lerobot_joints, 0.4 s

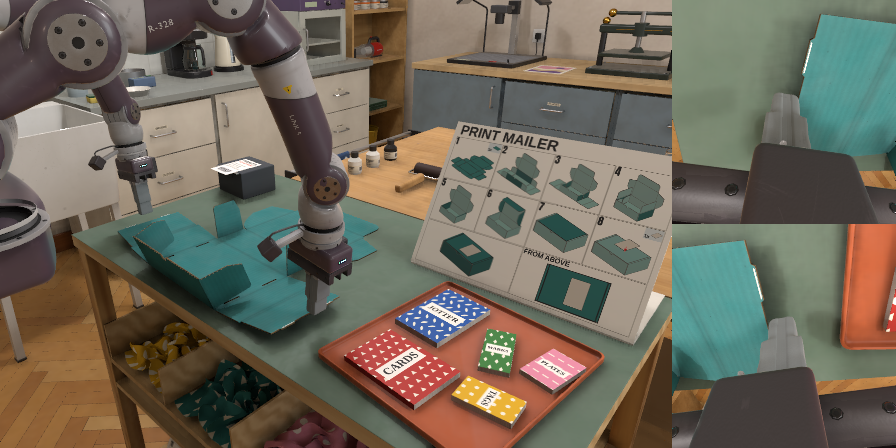R joints 20 56 7 97 18 23 -36, 451 -303 52, 1 12 -99, -1 -99 -12, 0. L joints 18 50 20 88 17 25 -35, 459 292 51, 1 -13 -99, -2 -99 13, 0. Torso joints 765. Base. Camera -44 -846 524, 64 65 -41, 70 -71 -2
{"right_j1.pos": 20.0, "right_j2.pos": 56.1, "right_j3.pos": 6.8, "right_j4.pos": 97.5, "right_j5.pos": 17.9, "right_j6.pos": 22.5, "right_j7.pos": -36.3, "right_grip.pos": 0, "left_j1.pos": 18.4, "left_j2.pos": 50.3, "left_j3.pos": 19.7, "left_j4.pos": 88.0, "left_j5.pos": 17.0, "left_j6.pos": 24.9, "left_j7.pos": -34.9, "left_grip.pos": 0, "t1.pos": 765.3, "forward.pos": 0.0, "left.pos": 0.0, "turn_left.pos": 0.0}

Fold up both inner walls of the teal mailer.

{"right_j1.pos": 21.0, "right_j2.pos": 60.3, "right_j3.pos": 8.5, "right_j4.pos": 94.5, "right_j5.pos": 21.2, "right_j6.pos": 20.3, "right_j7.pos": -40.7, "right_grip.pos": 0, "left_j1.pos": 19.2, "left_j2.pos": 54.6, "left_j3.pos": 20.9, "left_j4.pos": 85.0, "left_j5.pos": 18.5, "left_j6.pos": 23.0, "left_j7.pos": -37.4, "left_grip.pos": 0, "t1.pos": 765.4, "forward.pos": 0.1, "left.pos": 0.0, "turn_left.pos": 0.0}
